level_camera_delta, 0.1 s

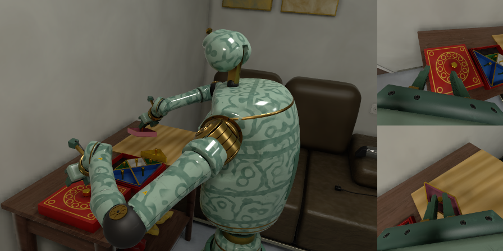R -196 637 1534, -50 71 50, 71 -1 71, 13. L -332 591 927, -49 72 50, 72 1 70, 50. Base. Camera 1529, 2 37 93, 100 -6 0

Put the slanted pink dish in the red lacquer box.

R482501439500468499487 L500500500 B500500500
